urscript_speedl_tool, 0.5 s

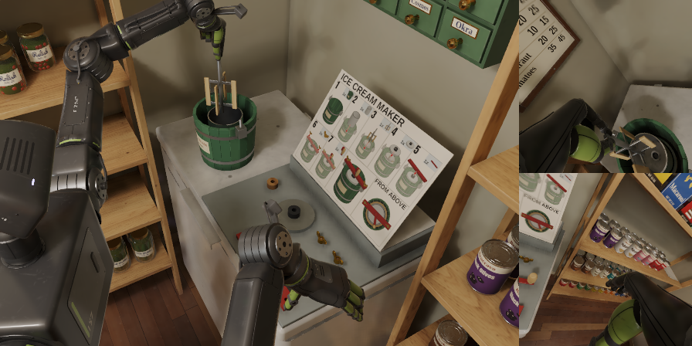R 110 740 437, 0 100 0, 100 0 7, 96, tips 15 -12 123, 21 106 124, 4 106 125, -13 107 122, -28 104 102. L -117 638 1164, 0 100 0, -16 0 -99, 0, tips 16 -37 124, 17 -54 126, 7 -45 63, -10 -43 56, -22 -42 51. Base. Camera 1852, 0 69 73, 100 0 0

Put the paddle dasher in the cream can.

speedl(in_tool([0.000, 0.000, 0.000, 0.00, 0.00, 0.00]), a=5) # right
rq_move(0) # right
set_thumb([0.000, 0.000, 0.000]) # right
set_index([0.000, 0.000, 0.000]) # right
set_middle([0.000, 0.000, 0.000]) # right
set_ring([0.000, 0.000, 0.000]) # right
set_little([0.000, 0.000, 0.000]) # right
speedl(in_tool([0.000, -0.011, 0.037, 0.00, 0.00, 0.00]), a=5) # left
rq_move(255) # left
set_thumb([0.000, 0.000, 0.000]) # left
set_index([0.000, 0.000, 0.000]) # left
set_middle([0.000, 0.000, 0.000]) # left
set_ring([0.000, 0.000, 0.000]) # left
set_little([0.000, 0.000, 0.000]) # left
set_base([0.000, 0.000, 0.000])
